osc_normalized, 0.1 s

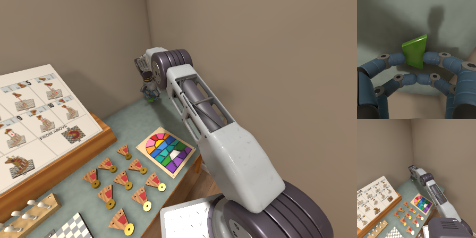R 1070 197 829, 13 -10 -99, 59 81 0, 24, tips 18 -23 132, 18 18 132, -18 7 128, -18 -7 128. Base. Head -12 44. Camera 313 173 1322, 70 -15 -70, -21 -98 0

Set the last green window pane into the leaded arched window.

[-0.081, -0.019, 0.015, 0.000, 0.000, -0.146, 0.85, 0.000, 0.000, 0.000, 0.000, 0.000, 0.000, 0.000, 0.000, 0.000, 0.000, 0.000, 0.000, 0.000, 0.000, 0.000, 0.000, 0.000]
